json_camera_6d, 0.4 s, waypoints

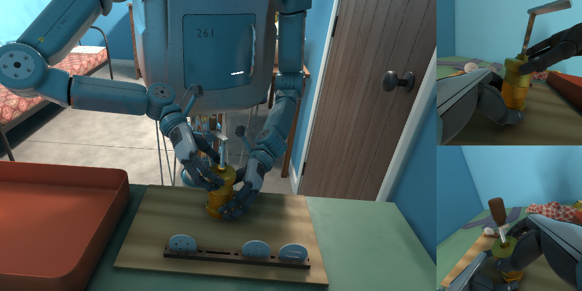R 3 59 642, 75 62 21, -15 48 -87, 57, tips 14 10 124, 21 82 125, 4 83 125. L 6 132 689, -80 60 -3, -26 -31 91, 54, tips 17 -14 124, 21 -82 125, 4 -85 126. Base. Camera 490, 3 -86 -51
{"right": {"position": [0.003, 0.059, 0.642], "rotation": [0.640, -0.623, -0.450, -0.146, 0.476, -0.867], "gripper": 0.057, "thumb": [0.014, 0.010, 0.124], "index": [0.021, 0.082, 0.125], "middle": [0.004, 0.083, 0.125]}, "left": {"position": [0.006, 0.132, 0.689], "rotation": [-0.540, -0.736, -0.408, -0.265, -0.311, 0.913], "gripper": 0.054, "thumb": [0.017, -0.014, 0.124], "index": [0.021, -0.082, 0.125], "middle": [0.004, -0.085, 0.126]}, "base": [0.000, 0.000, 0.000]}

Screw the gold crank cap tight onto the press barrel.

{"right": {"position": [0.006, 0.058, 0.644], "rotation": [0.377, -0.410, -0.830, -0.835, 0.237, -0.496], "gripper": 0.042, "thumb": [0.017, 0.033, 0.121], "index": [0.021, 0.068, 0.123], "middle": [0.005, 0.076, 0.124]}, "left": {"position": [0.005, 0.133, 0.689], "rotation": [-0.539, -0.737, -0.407, -0.266, -0.310, 0.913], "gripper": 0.039, "thumb": [0.017, -0.047, 0.116], "index": [0.020, -0.060, 0.121], "middle": [0.004, -0.072, 0.124]}, "base": [0.000, 0.000, 0.000]}
